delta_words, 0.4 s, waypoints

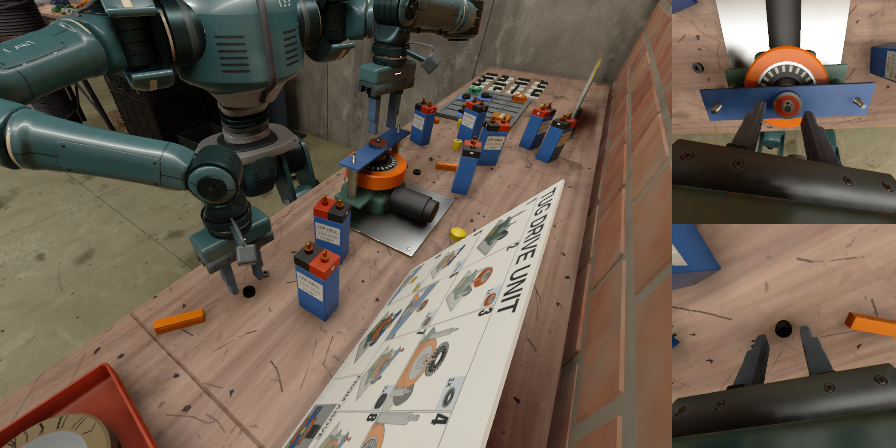R -153 417 351, 0 100 0, -73 0 -68, 38. L 102 257 643, 0 100 -1, -79 -1 -62, 43. Base. Camera 1315, 1 64 77, 100 -1 0

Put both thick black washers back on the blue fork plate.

R right 0 L right 33 up 14 away 34 ccw 14 close 6 B500500500
